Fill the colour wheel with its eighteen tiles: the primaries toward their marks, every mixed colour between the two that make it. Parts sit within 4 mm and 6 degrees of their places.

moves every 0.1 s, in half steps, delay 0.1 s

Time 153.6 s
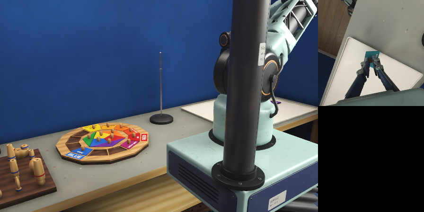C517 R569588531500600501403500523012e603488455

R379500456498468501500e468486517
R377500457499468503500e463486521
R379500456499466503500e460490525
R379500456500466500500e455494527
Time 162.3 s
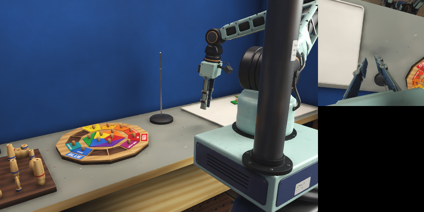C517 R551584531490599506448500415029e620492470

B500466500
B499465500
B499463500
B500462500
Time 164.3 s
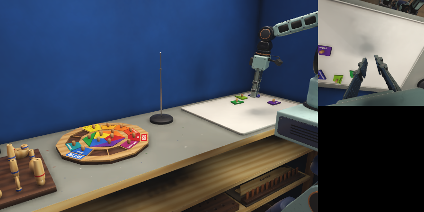C517 R616584572490599506448500415029e686492512

B500480500
B500483500
B500485500
B500488500
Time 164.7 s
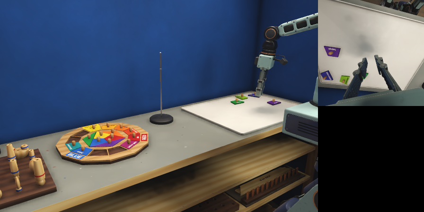C517 R625585578490599506448500415029e694492516

B500491500
B500494500
B500497500
hold
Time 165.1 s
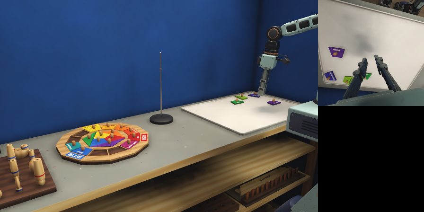C517 R628585580490599506448500415029e698492519

hold
R511500511
R525500524501498502500
R546500544501496502500
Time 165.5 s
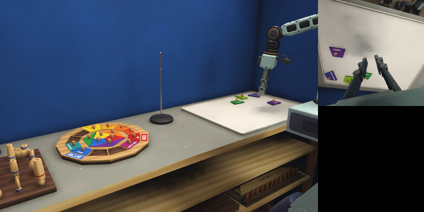C517 R629584580490599506448500415029e698492519

R565502564501494502500e513532505
R581506582501494502500e513544510
R587512588503494501500e505546517
R577528579503494501500e499548520
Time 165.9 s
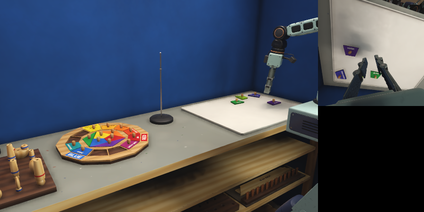C517 R643585595488599506451499413029e700499520

R560544562503494501500e496550521
R535546538503496501500
R514536514503498501500
R501518502504498498500
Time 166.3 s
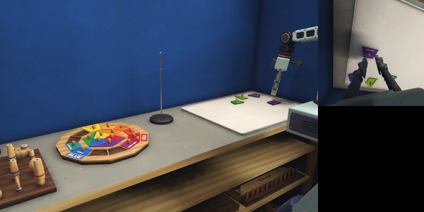C517 R656593608486599505455498411029e700509524

hold
hold
R500500500500500500500
hold
